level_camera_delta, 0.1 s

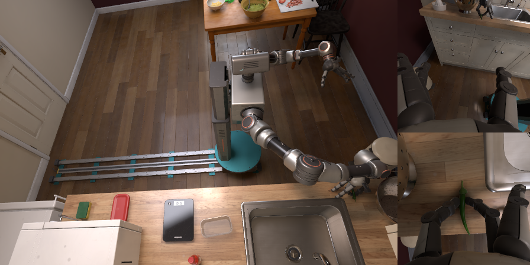R 633 1276 299, 1 90 -44, -100 0 -1, 8, tips 0 -16 145, 23 93 137, 0 9 146, -23 93 137. L 690 1175 958, 12 41 -90, -99 -1 -14, 126, tips 0 76 145, 23 -101 130, 0 -74 147, -23 -101 130. Base. Camera 2205, -12 86 49, 99 14 0

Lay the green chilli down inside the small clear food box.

R499496500500500500492t500508498i500497502m500490495r500497502 L500500500t500500500i500498498r500498498 B500500500
